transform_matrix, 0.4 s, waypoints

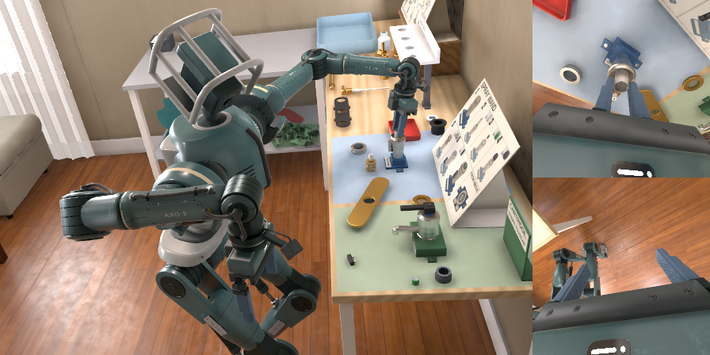R 317 -450 327, 0 0 -100, 0 -100 0, 110. L 426 495 134, -13 -9 -99, 57 -82 0, 24. Base. Camera 645 -1052 1023, -35 75 -55, 93 34 -13
right matrix: 1.000 0.001 0.001 0.317 0.001 -1.000 0.001 -0.450 0.001 -0.001 -1.000 0.327; gripper: 0.110
left matrix: 0.814 0.566 -0.130 0.426 0.558 -0.825 -0.091 0.495 -0.159 0.002 -0.987 0.134; gripper: 0.024
base: 0.000 0.000 0.000

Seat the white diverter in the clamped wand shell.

right matrix: 1.000 0.001 0.001 0.317 0.001 -1.000 0.000 -0.450 0.001 0.000 -1.000 0.327
left matrix: 0.814 0.566 -0.130 0.426 0.558 -0.825 -0.093 0.495 -0.160 0.003 -0.987 0.129; gripper: 0.038
